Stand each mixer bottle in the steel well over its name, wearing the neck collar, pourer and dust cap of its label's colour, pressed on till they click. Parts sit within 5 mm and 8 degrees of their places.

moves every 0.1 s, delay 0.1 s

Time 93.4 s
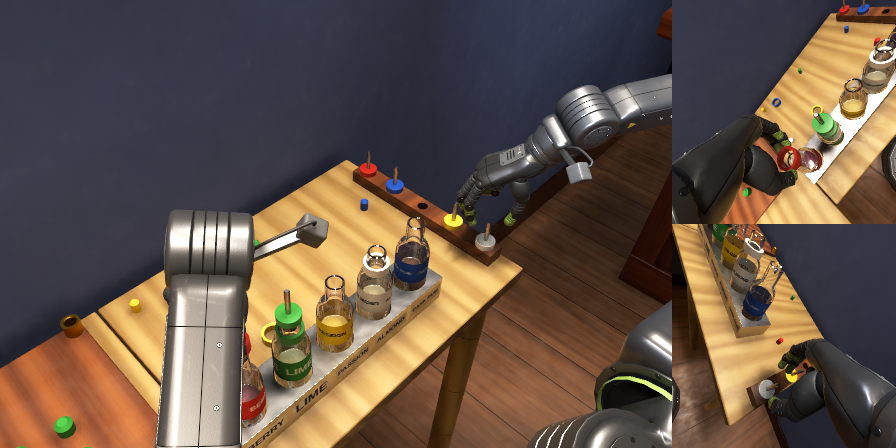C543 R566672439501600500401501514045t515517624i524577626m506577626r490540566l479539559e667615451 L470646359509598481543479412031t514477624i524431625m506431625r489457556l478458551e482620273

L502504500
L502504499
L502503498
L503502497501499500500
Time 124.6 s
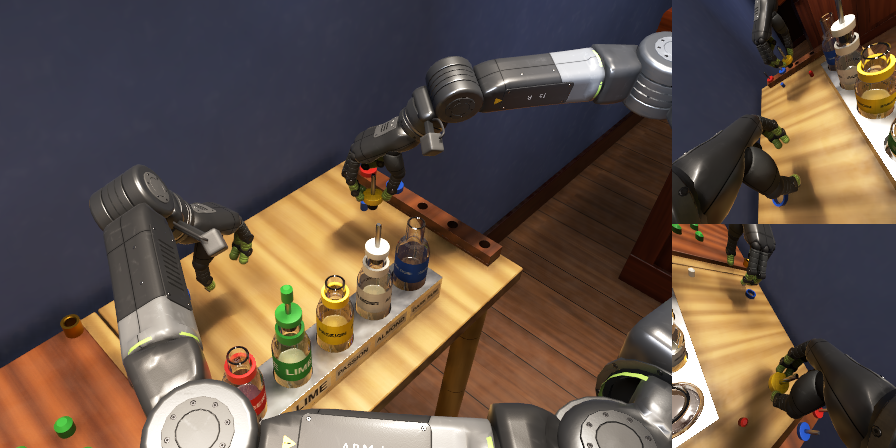C543 R512659440500600500402500518025t515526624i524566625m506566625r490542556l478541551e613609444 L456666406501600499453499412050t515486624i524421625m506421625r490460566l478460559e474626318

R474477461500492501500 L464524516501481501500e502505520
R482478455500491501500 L463525516501482501500
R489478453500492501500 L467526515500485501500
R495479451501492501500 L478524510500489501500
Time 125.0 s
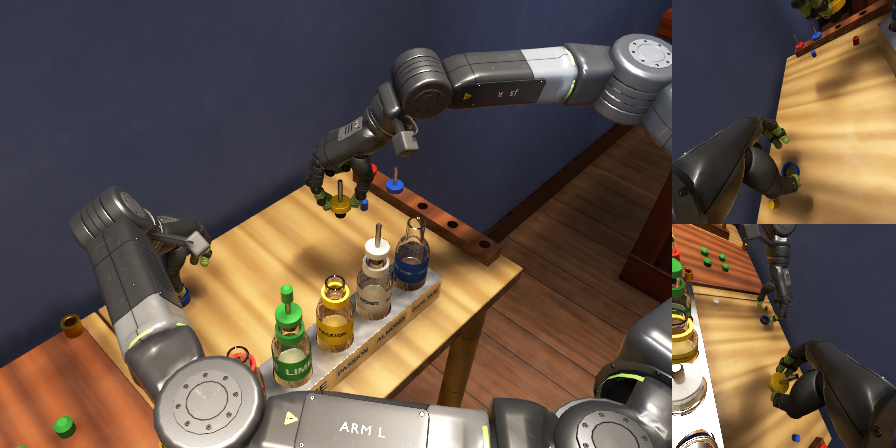C543 R501650424500600500400500506025t515526624i524566625m506566625r490542556l478542551e602605437 L441677412501600500477500403050t515486624i524421625m506421625r490460566l478460559e476629327

R499480450500492501500 L490519506500493501500
R502481448500493500500e489483485 L497510502
R503482448500494500500
R503483451500494500500
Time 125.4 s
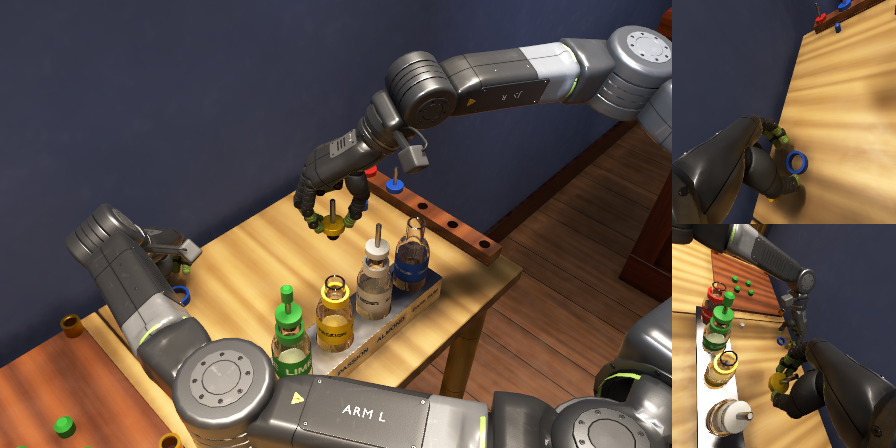C543 R500642403500600500400500495025t515526624i524566625m506566625r490542556l478542551e598598431 L436684415501600499486500401050t515486624i524421625m506421625r490460566l478460559e477631331

R503488457499495500500
R502497470499497500500
R502505483500498500500
R502506493
